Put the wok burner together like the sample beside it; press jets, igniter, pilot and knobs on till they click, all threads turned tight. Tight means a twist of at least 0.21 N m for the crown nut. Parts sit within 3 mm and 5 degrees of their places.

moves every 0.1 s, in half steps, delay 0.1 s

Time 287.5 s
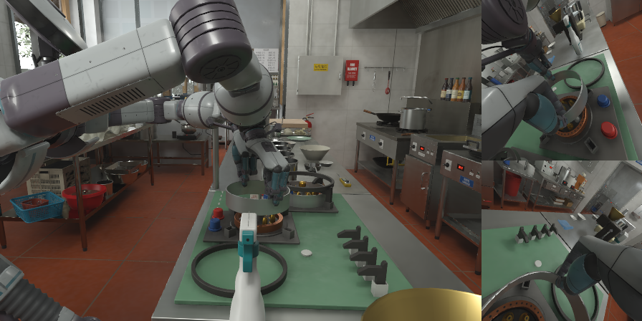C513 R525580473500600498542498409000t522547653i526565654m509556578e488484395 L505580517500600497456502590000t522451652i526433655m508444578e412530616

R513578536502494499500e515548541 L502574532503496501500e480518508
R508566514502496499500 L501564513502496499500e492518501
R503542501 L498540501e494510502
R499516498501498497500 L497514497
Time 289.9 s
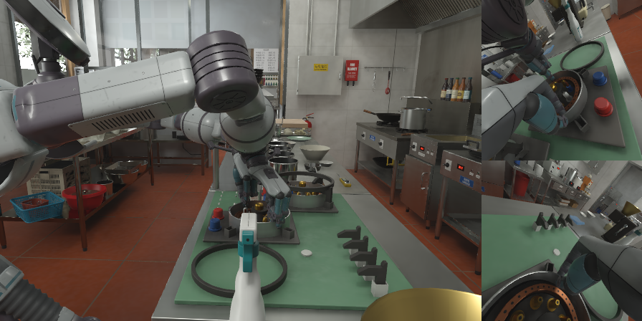C513 R528600480502600498546497411000t522547653i525566654m509556578e492497406 L506601523500600498453502588000t522452652i526433655m508444578e407536617

R520458485500508500500i501501500 L472456501500512500500i500499500
R548458465500514500500t500499500i500502500 L430464499500526500500t500501500
R575468447499524498500t500495499i499506500m500500501 L399482496501540502500t500506500i499493500m500501505e450488516
R589478439497532499500t500491500i498510500m500499507 L386494497501552502500t499510500i498490500m500502509e453488513
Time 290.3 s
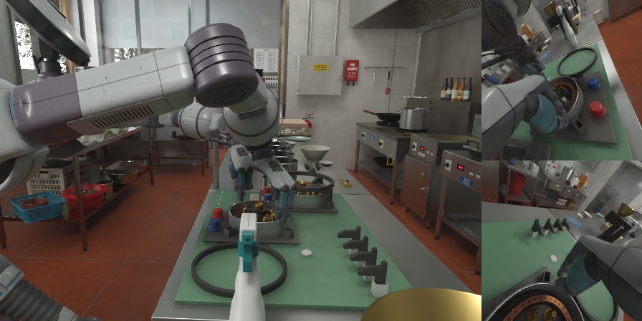C513 R533593477501600498541497409000t522545653i526567654m509556578e491494403 L499594523500600498461502592000t522453652i526431655m508444578e403534619

R597484436497538499500t500491500i498511500m500498509 L384498498501560502500m500502509e459494511
R599486437497540499500i498509501m500500507 L387502499501562502500m500502506e468498507
R597486436496542500500m500500503 L389500498501562502500t500502501i499498500m500501504e476498504
R597484436495542498500m500500503 L388500497502560504500m500500503e478498505
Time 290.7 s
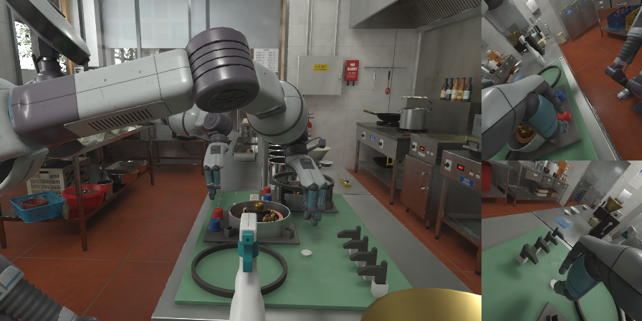C513 R553589463501600496516496401010t522536653i524579654m509555587e492497401 L475593523501600499501501600008t521462652i524422655m508446588e393532621

R593486438497536497500m500500503 L384502498502558504500m500500503e477496503
R588490440497530497500 L383504499502554504500m500499502
R571498451497522497500m500500503 L402510498500542504500m500499502
R546518470497514499500 L432524498500526504500
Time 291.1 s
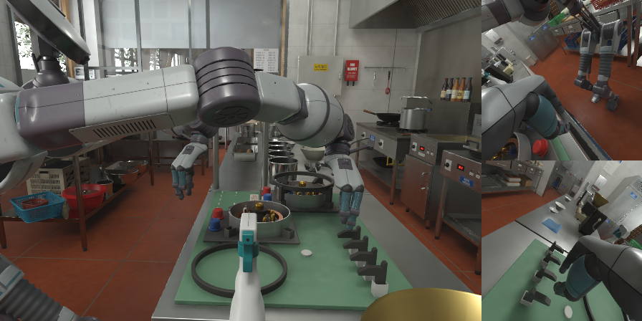C513 R573586450499600494488494401012t522535653i523581655m509555590e494505407 L451592523500600500542500591009t521463653i523421655m509447591e386531623

R523520488m500500502 L466524501501514502500
R509512496m500500502 L489514500
R502502499498500496500
hold
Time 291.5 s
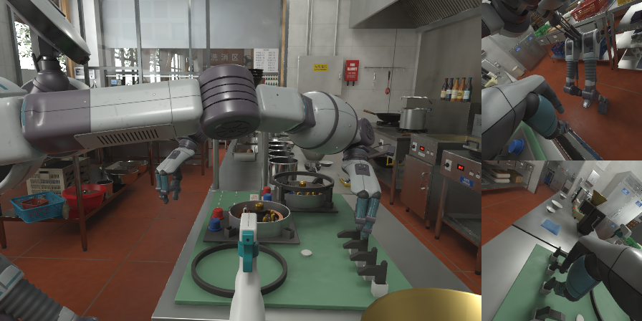C513 R579588445499600493482493402012t522535653i523581655m509555592e494511411 L442596523500600500553500585009t521463653i523421655m509446592e384532623

Ri500498500
R499516503t499503500i500495500
R500538504t500504500i501494500
R501548502t500504500i501493500
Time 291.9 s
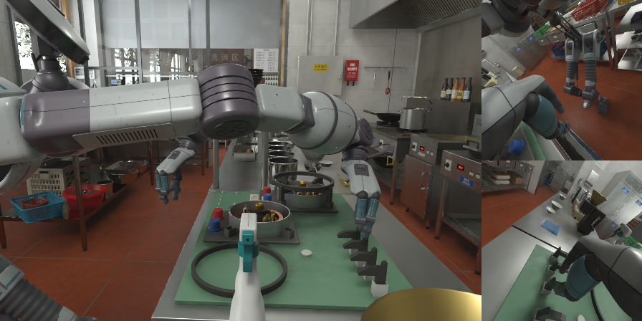C513 R579589445500600493481493402011t522536653i523579655m509554593e494511411 L441596522499600500553500585009t521463653i523421655m509446592e384532623

R503540501t500504500i501494500 L500500500
R500524500t500504500i501494500
Ri501494500
Rt499504500i500496500
